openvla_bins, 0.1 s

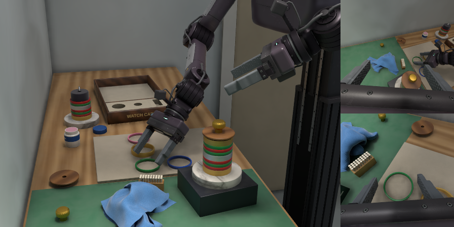R -59 112 1176, -55 80 -23, -68 -27 68, 82. L 133 -70 884, -82 43 38, 24 -35 91, 110. Base. Camera 587, 0 -93 -37

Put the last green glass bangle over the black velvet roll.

128 133 130 128 128 128 190 128 128 128 128 128 128 255 128 128 128
